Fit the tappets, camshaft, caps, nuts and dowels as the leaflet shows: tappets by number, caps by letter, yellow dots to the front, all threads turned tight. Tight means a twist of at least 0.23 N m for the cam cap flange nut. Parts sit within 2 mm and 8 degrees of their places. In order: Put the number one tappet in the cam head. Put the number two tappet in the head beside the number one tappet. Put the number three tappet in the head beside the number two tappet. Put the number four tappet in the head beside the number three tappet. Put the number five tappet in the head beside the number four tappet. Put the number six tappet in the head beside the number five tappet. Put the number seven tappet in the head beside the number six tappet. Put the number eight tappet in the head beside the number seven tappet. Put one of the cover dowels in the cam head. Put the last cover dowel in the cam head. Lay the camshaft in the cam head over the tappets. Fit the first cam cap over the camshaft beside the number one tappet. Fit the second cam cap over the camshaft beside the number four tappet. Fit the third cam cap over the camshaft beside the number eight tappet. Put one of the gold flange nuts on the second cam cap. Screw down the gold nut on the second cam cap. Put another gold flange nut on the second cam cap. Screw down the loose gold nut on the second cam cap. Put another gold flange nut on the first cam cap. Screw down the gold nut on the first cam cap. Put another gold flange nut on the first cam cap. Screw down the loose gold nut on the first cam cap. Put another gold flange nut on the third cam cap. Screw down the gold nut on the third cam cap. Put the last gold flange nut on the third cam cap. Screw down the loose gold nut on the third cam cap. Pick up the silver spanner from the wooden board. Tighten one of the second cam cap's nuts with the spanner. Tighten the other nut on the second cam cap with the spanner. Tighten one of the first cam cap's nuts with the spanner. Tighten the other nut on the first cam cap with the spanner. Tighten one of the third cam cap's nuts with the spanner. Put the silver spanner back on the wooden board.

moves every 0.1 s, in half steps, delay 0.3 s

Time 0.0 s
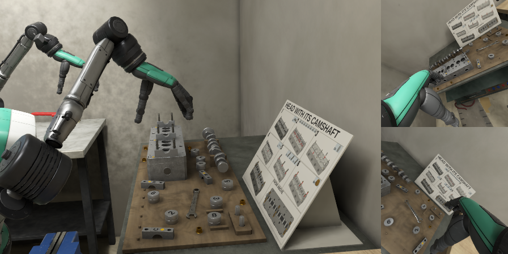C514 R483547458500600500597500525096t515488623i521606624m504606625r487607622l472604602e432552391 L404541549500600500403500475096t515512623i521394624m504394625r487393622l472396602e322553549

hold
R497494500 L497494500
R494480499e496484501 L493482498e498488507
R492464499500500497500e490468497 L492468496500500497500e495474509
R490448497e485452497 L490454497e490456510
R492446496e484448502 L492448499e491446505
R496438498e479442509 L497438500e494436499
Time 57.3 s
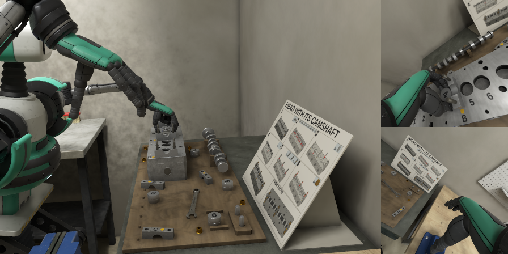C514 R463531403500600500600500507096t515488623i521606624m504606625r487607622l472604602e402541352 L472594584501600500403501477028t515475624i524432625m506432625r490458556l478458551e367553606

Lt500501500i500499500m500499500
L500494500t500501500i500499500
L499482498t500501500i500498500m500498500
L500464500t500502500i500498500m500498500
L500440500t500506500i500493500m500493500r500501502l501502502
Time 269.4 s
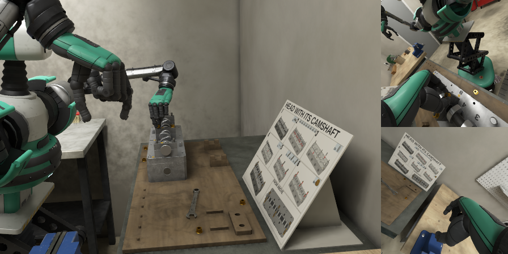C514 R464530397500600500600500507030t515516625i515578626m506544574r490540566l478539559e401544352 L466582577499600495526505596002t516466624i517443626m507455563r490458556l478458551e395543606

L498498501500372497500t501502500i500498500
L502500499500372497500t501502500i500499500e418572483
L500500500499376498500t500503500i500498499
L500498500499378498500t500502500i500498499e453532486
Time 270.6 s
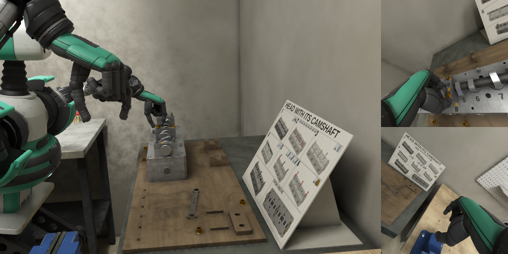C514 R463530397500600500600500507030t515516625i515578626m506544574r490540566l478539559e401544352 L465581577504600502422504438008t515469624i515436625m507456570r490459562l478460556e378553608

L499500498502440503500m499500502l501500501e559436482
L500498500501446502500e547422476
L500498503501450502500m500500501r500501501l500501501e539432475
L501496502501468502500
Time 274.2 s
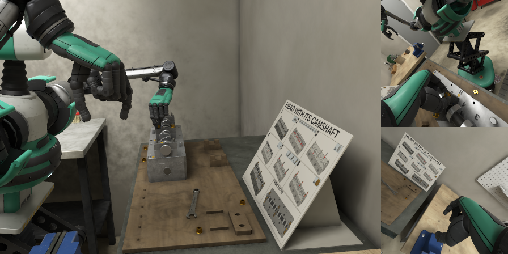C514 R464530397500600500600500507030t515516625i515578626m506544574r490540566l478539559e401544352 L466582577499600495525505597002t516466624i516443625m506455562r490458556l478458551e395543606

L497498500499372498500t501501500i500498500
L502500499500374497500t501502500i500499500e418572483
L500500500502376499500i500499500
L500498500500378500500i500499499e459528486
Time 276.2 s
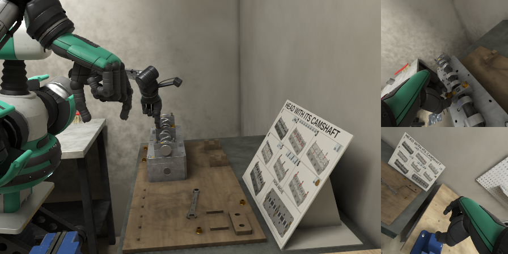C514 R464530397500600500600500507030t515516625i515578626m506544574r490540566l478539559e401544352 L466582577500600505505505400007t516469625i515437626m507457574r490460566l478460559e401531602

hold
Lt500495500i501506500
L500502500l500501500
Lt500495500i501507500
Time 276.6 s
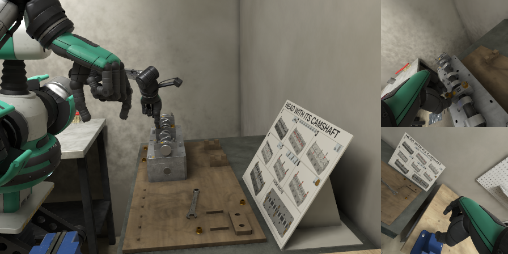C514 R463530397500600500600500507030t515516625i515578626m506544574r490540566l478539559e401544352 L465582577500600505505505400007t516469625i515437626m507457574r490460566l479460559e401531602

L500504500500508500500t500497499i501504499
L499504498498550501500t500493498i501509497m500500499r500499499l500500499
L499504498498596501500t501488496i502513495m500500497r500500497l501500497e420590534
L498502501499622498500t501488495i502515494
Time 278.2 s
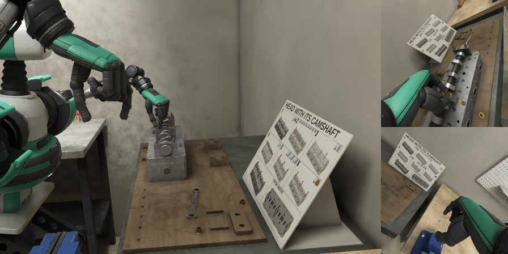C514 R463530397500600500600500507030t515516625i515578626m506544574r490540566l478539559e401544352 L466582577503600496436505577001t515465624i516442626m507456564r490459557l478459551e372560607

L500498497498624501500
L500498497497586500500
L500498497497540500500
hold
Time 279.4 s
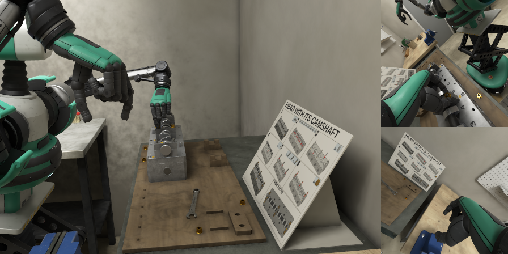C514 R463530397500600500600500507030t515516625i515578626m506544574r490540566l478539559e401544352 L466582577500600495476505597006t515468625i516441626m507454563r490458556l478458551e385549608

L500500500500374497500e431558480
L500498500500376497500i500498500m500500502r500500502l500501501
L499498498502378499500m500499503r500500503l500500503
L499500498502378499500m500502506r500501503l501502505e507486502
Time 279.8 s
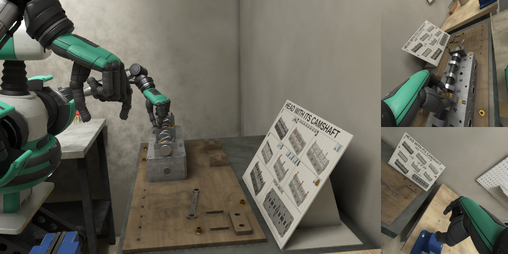C514 R463530397500600500600500507030t515516625i515578626m506544574r490540566l478539559e401544352 L466582577503600497415504553007t516469625i516439625m507454563r490458556l478458551e367563605

L502498499502378499500m499501504r500501506l501501503
L502498499502374499500l500500502
L502498499503372500500t499500500m500500502r500500504l500500502
L503498500503372500500m500500502
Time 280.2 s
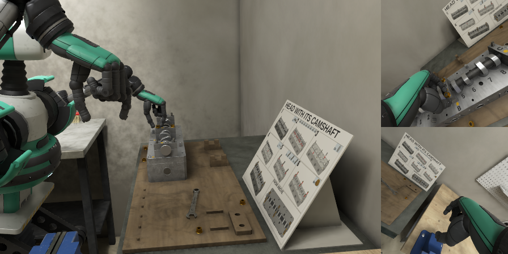C514 R463530397500600500600500507030t515516625i515578626m506544574r490540566l478539559e401544352 L465582577504600500404504471007t516469625i516438625m507456568r490459561l478460555e367561606

L503498500504390502500m500500502r500500502
L502498499504418502500m500500502l500500501e590440486
L500500497502440503500m500500502e565442482
L498498501501448502500m500500502e547432479
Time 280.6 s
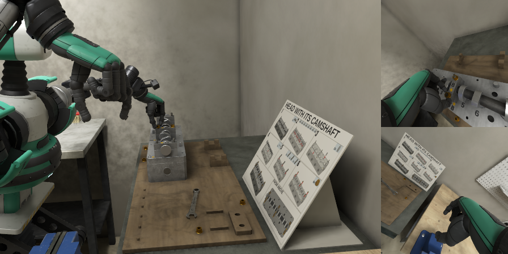C514 R463530397500600500600500507030t515516625i515578626m506544574r490540566l478539559e401544352 L466582577503600503458504409008t515469625i516437625m506456570r490459565l478460557e389546607

L498498501501450502500m500500502l501500501e537426476
L500496503501462502500
Lm500500502l501501501
L500500500
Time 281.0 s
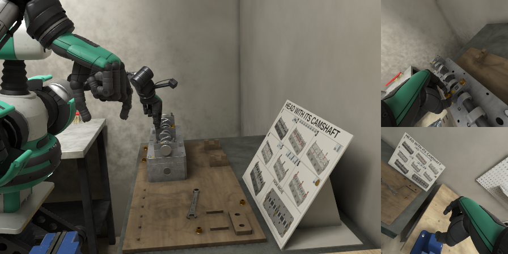C514 R463530397500600500600500507030t515516625i515578626m506544574r490540566l478539559e401544352 L466582577501600504497504400008t515469625i516437625m506456573r490459566l478460558e399533603

L498500501500500500500
hold
Lt500498500
Lt500494500i500504500
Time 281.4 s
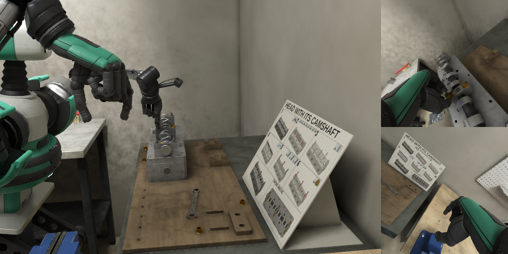C514 R463530397500600500600500507030t515516625i515578626m506544574r490540566l478539559e401544352 L466582577500600505505505400008t515469625i516437625m506456574r490460566l479461559e401531602

L500502500
L499504498i500505500
Lt500496499i500502500
L500502500500536500500t501492497i501507497m500500498r500500499l500500499
L500502500498584501500t501488496i502512496m500500497r500500497l500500497e431574531
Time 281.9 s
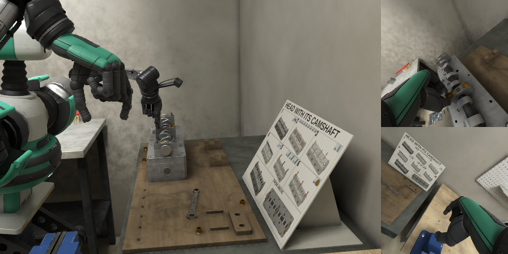C514 R463530397500600500600500507030t515516625i515578626m506544574r490540566l478539559e401544352 L466582577500600505505505400003t515466625i516440626m506456574r490460566l479461559e401531602

L500502500497616500500t502486495i502513495m500500497
L497500502499624498500t501488496m500500497r500500497l501499497
L498500501500628497500t501488496m500500497r500500497
L498500501500628497500m500500497l501499498
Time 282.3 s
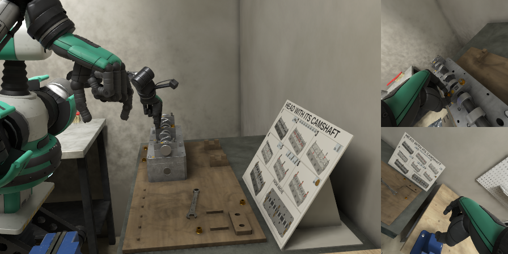C514 R464530397500600500600500507030t515516625i515578626m506544574r490540566l478539559e401544352 L466582577500600504468504405000t515464624i516440625m507456572r490460564l479461557e389543607

L500500500500626497500m500500497r500500497l500500498
L500500500499624498500e445538482
L501500502499622498500m500500497r500499497l500500498
L501500502498622497500
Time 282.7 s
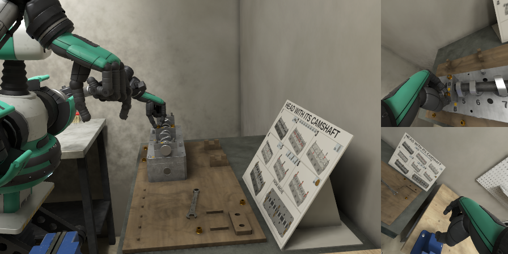C514 R463530397500600500600500507030t515516625i515578626m506544574r490540566l478539559e401544352 L466582577504600502403504475000t515464624i516441625m507456568r490460560l479460554e368565605

L503498500498622497500m500500497r500499498l500499498
L502498499499624498500e563458517
L502498499500626500500m500499498r500499499l500499499
L502498499500628500500
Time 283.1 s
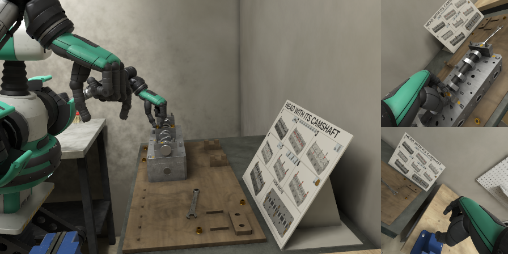C514 R463530397500600500600500507030t515516625i515578626m506544574r490540566l478539559e401544352 L466582577504600498412505546001t515464624i516441625m507455566r490459558l479460552e368563605

L500498497500628500500
L500498497500628500500m500500499r499499499
L502498496498602501500
L500498497498556501500
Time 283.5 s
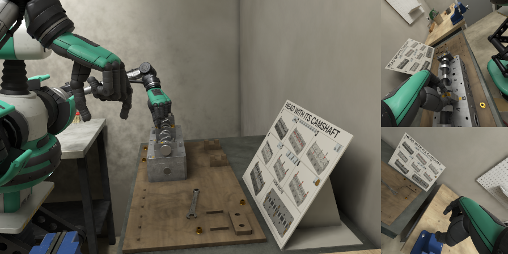C514 R463530397500600500600500507030t515516625i515578626m506544574r490540566l478539559e401544352 L466582577501600495490505599001t515464624i516441625m507454563r490458556l478458551e385548608

hold
hold
L498498497
L498496497501472502500t499493498i501505498
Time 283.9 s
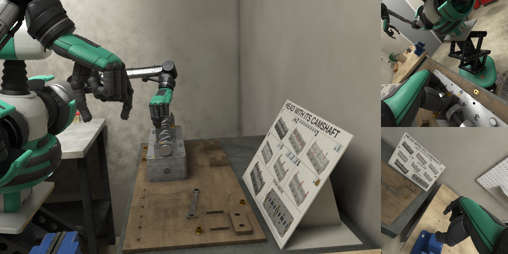C514 R464530397500600500600500507030t515516625i515578626m506544574r490540566l478539559e401544352 L466582577499600494535506593002t517465624i516442625m507455563r490457556l478458551e397540605

L499494498502426503500t500499500i500499500
L497494500501388502500t500501500
L496496501502374499500t501501500i500498500
L496498501502372499500t501501499i499498500
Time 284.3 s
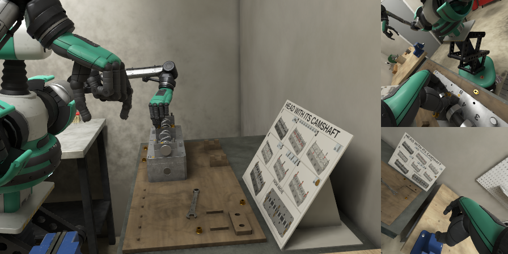C514 R464530397500600500600500507030t515516625i515578626m506544574r490540566l478539559e401544352 L466582577499600494524506597003t516466625i516442625m507455563r490457556l478458551e392543607

L497500500500372500500e412582485
L499500498500374500500
L500498497502376499500t500502500m500500502r500501502l500501501
L499498498502378499500t499501500m500503504r501503503l501503503e464514490
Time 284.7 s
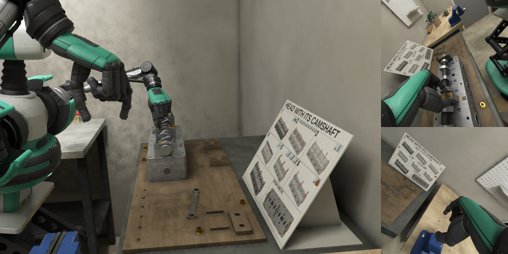C514 R463530397500600500600500507030t515516625i515578626m506544574r490540566l478539559e401544352 L466582577503600496442505581006t516468624i515439625m507455562r490457556l478458551e372559607

L499498498502378499500i500499500m500501505r500502506l501502505
L500500500502376499500r500500504
L502500499503374500500m500500502r500500503l500500502
L503498500503372500500m499500502r500500503l500500502
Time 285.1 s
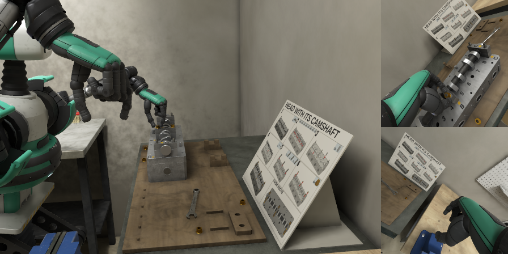C514 R463530397500600500600500507030t515516625i515578626m506544574r490540566l478539559e401544352 L465582577504600499401505509007t516469624i515438625m507457565r490460558l478461553e364563605

L503498500503372500500m499500502r500500502
L503498500504382499500m500500502r500500502l500500502
L502496499506410501500m500500502r500500502e601438487
L500498497504434502500m500500502l501500502e571442483
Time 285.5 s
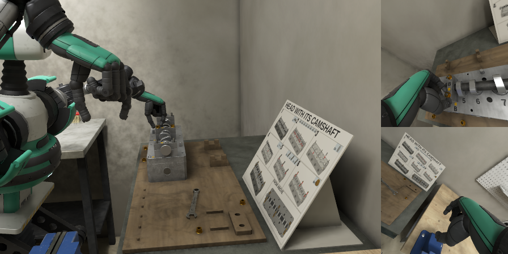C514 R463530397500600500600500507030t515516625i515578626m506544574r490540566l478539559e401544352 L465582577503600502429503430007t516469624i515437625m506456569r490460563l478461557e381550608

L500498500501444502500m500500502e552432480
L500498503501446502500m500500502r500500501e542424475
L500496503501458502500m500500502
L498498501501478502500m500500502
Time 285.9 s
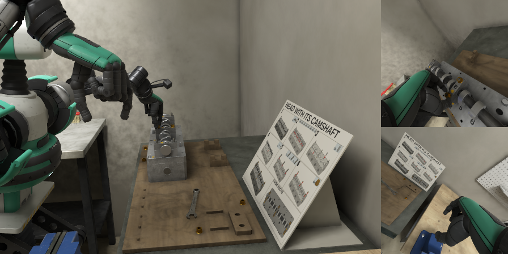C514 R463531397500600500600500507030t515516625i515578626m506544574r490540566l478539559e401544352 L466582577501600504486504401007t516469624i516437625m506457571r490460566l479461559e397538605

Lm500500502
hold
hold
L500500500t499496500i500504500
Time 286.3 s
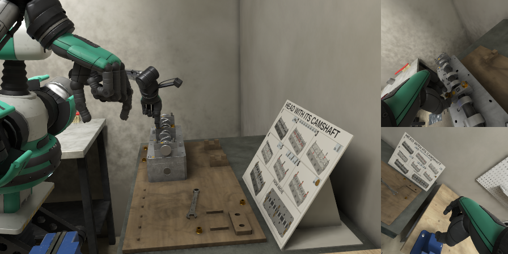C514 R464530397500600500600500507030t515516625i515578626m506544574r490540566l478539559e401544352 L466582577500600505505505400007t516469624i516437625m506457573r490460566l479461560e401531602

L500502500
L500504500t499496500i500504500
L500504500500508500500t500499500i500501500
L499502498500550500500t501495498i501505498m500500499r500500499l500500499
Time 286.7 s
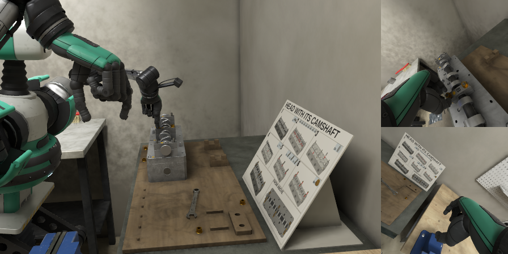C514 R463530397500600500600500507030t515516625i515578626m506544574r490540566l478539559e401544352 L466582577500600505505505400004t515467624i516439625m506457574r490460566l479461560e401531602

L500502500497596500500t502490497i502510497m500500497r500500497l500500497
L497500500499620498500t502488496i502512496
L497498502499626498500t501490497m500500497r500500497l501500497e377632514
L498498501502628499500t501490497i502512496m500500497r500500497
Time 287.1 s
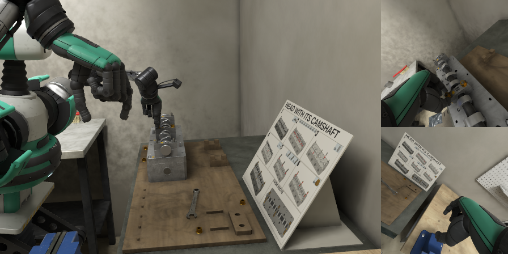C514 R464530397500600500600500507030t515516625i515578626m506544574r490540566l478539559e401544352 L466582577500600505483505402002t515465624i516440625m506457574r490460566l479461559e393539606

L498498501502626499500t500490497m500500497r500500497l501499498
L500498500500626497500m500500497r500500497l500500498
L500500500498624497500
L500498500498622497500m500500497r500499497l500500498
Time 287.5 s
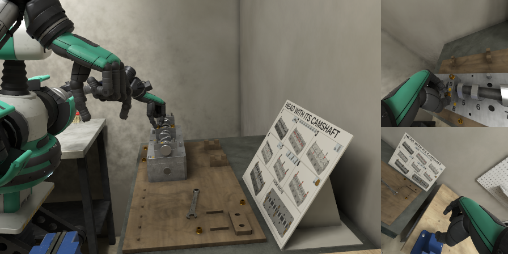C514 R463530397500600500600500507030t515516625i515578626m506544574r490540566l478539559e401544352 L466582577503600502413504450001t516464624i516441625m507456570r490460561l479461555e371562606

L501498502496620498500
L503498500497622500500m500500497l500499498
L502498499497626500500m500500497r499499498
L500498500499628498500
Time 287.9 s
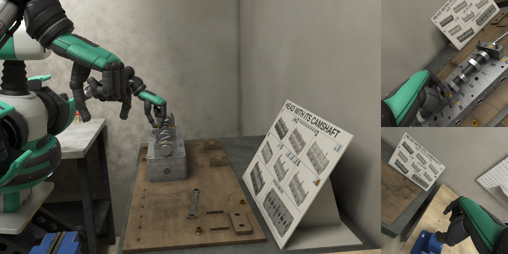C514 R463530397500600500600500507030t515516625i515578626m506544574r490540566l478539559e401544352 L466582577504600499406504533001t515464624i516441625m507456566r490459558l479460553e366565605

L502498499499628498500m500499499r500499499l500499499
L502498499499626498500
L500496497498626501500
L500498497500628500500e613428473
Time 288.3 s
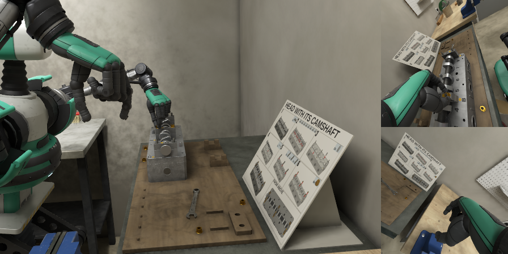C514 R463530397500600500600500507030t515516625i515578626m506544574r490540566l478539559e401544352 L466582577502600496464505593001t515465624i516442625m507456563r490458556l478459551e381551608

L500498497500624500500
L500496497501588502500
L500498497501540502500
hold
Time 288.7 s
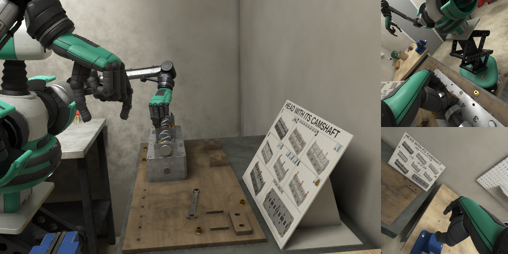C514 R464530397500600500600500507030t515516625i515578626m506544574r490540566l478539559e401544352 L466583577498600495550505587002t516465624i516442625m507455563r490458556l478459551e403538603

hold
Lt497490497i501509497r499499500
Lt497491497i501507497
L499498498500484500500t498495499i501504499r500499500
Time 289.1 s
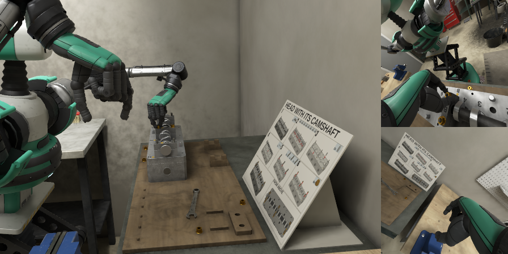C514 R463530397500600500600500507030t515516625i515578626m506544574r490540566l478539559e401544352 L466582577496600495572506570002t518466624i516442625m507455563r490458556l478459551e407536602

L497496500500440500500t500499500i501501500r501500500
L498494501500400500500t500501500i500499500r501501500
L498496501500384500500t500501500i499498500r500501500
L498498501500380500500t500501500i499498500
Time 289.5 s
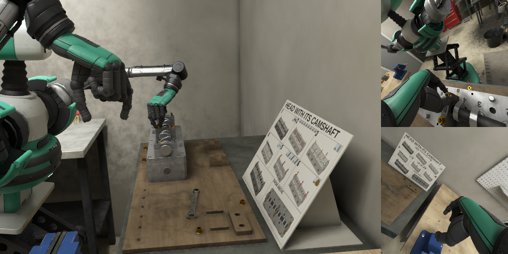C514 R464530397500600500600500507030t515516625i515578626m506544574r490540566l478539559e401544352 L466582577497600496566505575003t517466625i516442625m507455563r490457556l478459551e403538603

L498498501500380500500
L498498501500380500500t501500499i500499500e398580499
L498500501502380499500t500500499i500499500m500500502r500501502l500501501
L499500498500380497500t499501500i500499500m500501505l500501503
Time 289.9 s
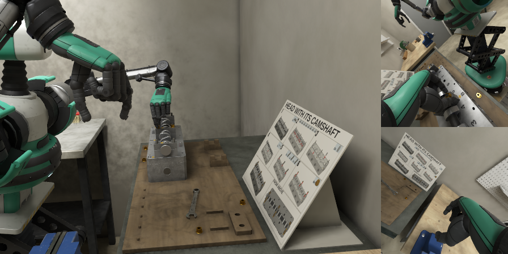C514 R463530397500600500600500507030t515516625i515578626m506544574r490540566l478539559e401544352 L466582577500600495491505600006t517469625i516440625m507455563r490458556l478459551e384550608

L499500498500378497500i500499500m500501504r500501505e430552481
L499498498500380497500t498501500m500503505l501501505
L500498500502380499500i500499500m500502504e477510493
L500498500502398499500t499500500i499499500r500500502l500500503
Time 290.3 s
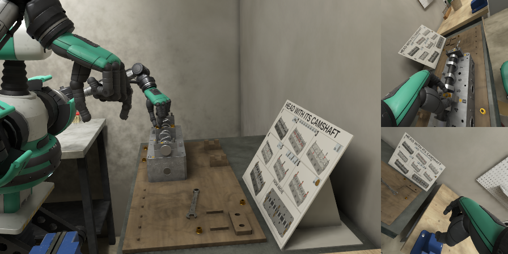C514 R463530397500600500600500507030t515516625i515578626m506544574r490540566l478539559e401544352 L466582577503600497421505561007t517469624i516438625m507456567r490459558l478460553e367563605

L503496500500440497500m499500502r500500502l500500502
L500500500502478499500l500500502
Lm500499502r500500502
Lr500500502l500500501
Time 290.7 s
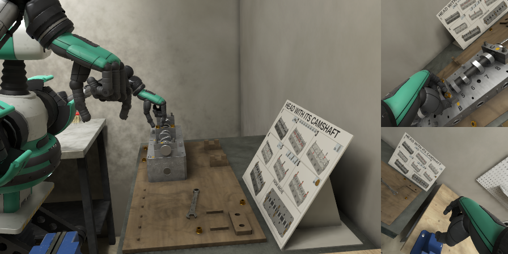C514 R463530397500600500600500507030t515516625i515578626m506544574r490540566l478539559e401544352 L466581577505600500401505490007t515470624i515437625m507458571r490460562l478460557e365563605

Lt500495500i501504500m500498502r500500502
L500500500
Lt500495500i501505500
L500502500t500499500i500505500
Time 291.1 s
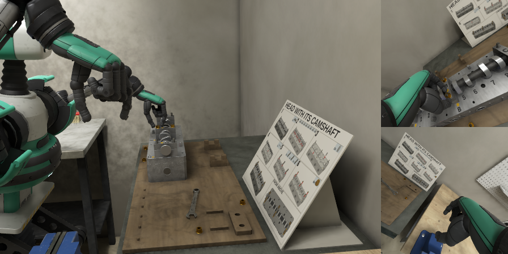C514 R463530397500600500600500507030t515516625i515578626m506544574r490540566l478539559e401544352 L466582577506600500401506486007t515469624i515437625m507458573r490460565l478461559e365563605

L500504500500516500500t500497499i500502499
L500504500500554500500t501492497i501506497m500500499r500500499l501500499e494514495
L501502502500586500500t501487496i502511496m500500497r500500497l501500497
L501500502500602500500t501487496i502512496
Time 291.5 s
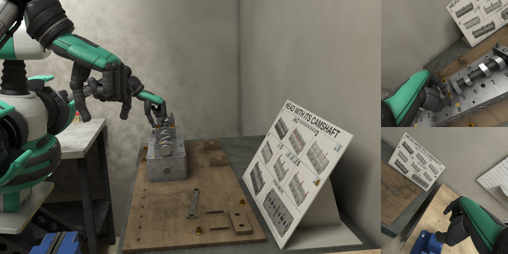C514 R463530397500600500600500507030t515516625i515578626m506544574r490540566l478539559e401544352 L466582577506600501401506487003t515466625i516441626m506456574r490460566l478461559e364563605

L501498502500604500500t500488496m500500497r500500497l501500497e533484510
L501498502500604500500m500500497r500500497
L502498499499606498500t498489496m500500497l500500498
L502500499498606501500m500500497r499500497l500500498
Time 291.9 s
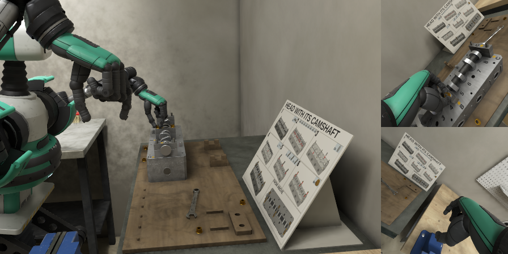C514 R463530397500600500600500507030t515516625i515578626m506544574r490540566l478539559e401544352 L466582577504600498410505544001t517464624i516441625m506456571r491460563l479461556e367563605

L503498500499590498500
L504498502499552498500t495489496m500500497r500499497l500499498
L504498502500518500500
Lt492489496m500500497r500499498
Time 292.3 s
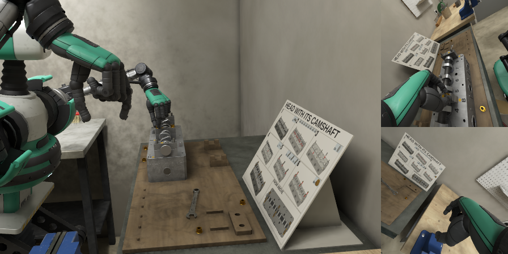C514 R463530397500600500600500507030t515516625i515578626m506544574r490540566l478539559e401544352 L465582577502600495462505592000t519464624i516443625m506456568r490460559l479460554e380553608

Lr499499499l500499499
Lt495494498i501506498r500499499
Lt499499500i500501500m500500501r500500501l500500501
Lt500501500i500499500l500501501
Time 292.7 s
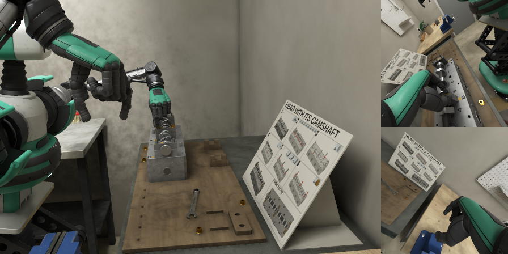C514 R463530397500600500600500507030t515516625i515578626m506544574r490540566l478539559e401544352 L465582577501600494476506597000t520463624i516443625m507456564r490459557l479459552e382551608

L503496500t500501500i500499500
L502492499502500499500t499502500i500498500
L497486500503500498500t499502500i500498500
L490482500504502492500t499502500i500497500
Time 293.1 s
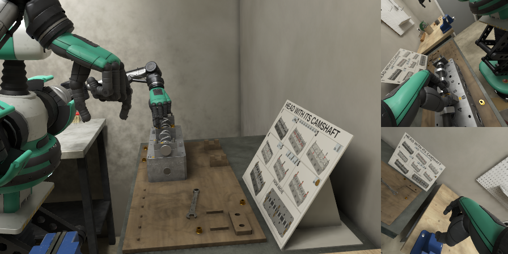C514 R463530397500600500600500507030t515516625i515578626m506544574r490540566l478539559e401544352 L466582577501600494476506597003t522466624i516441625m507456565r490459558l478460552e382551608

L476488501505502481500t498503500i499497500m500500502r500501501l501500501
L458502502507506467500t496503500i499497500m500501505r500501504l500500503e434566490
L441528505510508451500t496502500m500500504
L435554505513510445500t496501500m500499504r500501503
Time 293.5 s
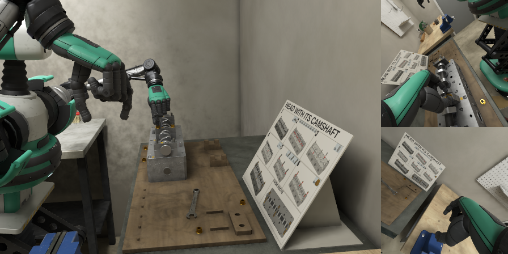C514 R464530397500600500600500507030t515516625i515578626m506544574r490540566l478539559e401544352 L464579577508600497477505597006t521468624i516438625m507456566r490459558l478460553e379553608

L437576503510508447500t498501500i500499500m500499503r500500502l500500502
L448586502507508457500r500500502e396598419
L464588503505506471500t499501500m499500502r500500502
L478578502505504484500r500500502l500500502e445528452
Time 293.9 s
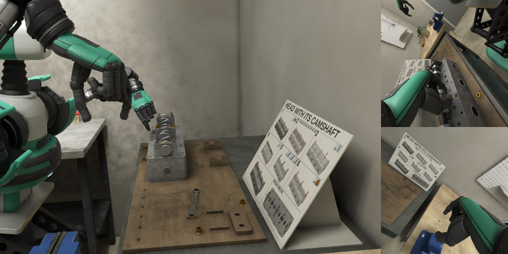C514 R463530397500600500600500507030t515516625i515578626m506544574r490540566l478539559e401544352 L453588578543590502485505599009t516470624i515436625m507456571r490460562l478460556e356575599

L491558502m500500502r500500502l501501503e465494481
L497536502
L501514502m500501501
L503502500
